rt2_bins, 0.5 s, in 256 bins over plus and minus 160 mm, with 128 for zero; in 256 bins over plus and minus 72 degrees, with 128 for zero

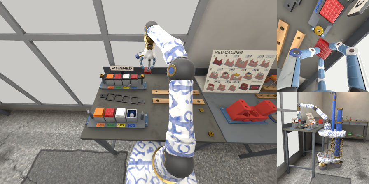R 610 84 1004, -4 0 -100, 100 5 -4, 36, tips 0 -18 142, 29 11 145, -27 9 145. Base. Head 0 50. Camera 17 151 1440, 64 0 -77, 0 -100 0

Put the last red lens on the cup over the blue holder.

0 64 144 142 128 128 163 218 128 128 128 128 128 128 128 128 128 128 128 128 128 128
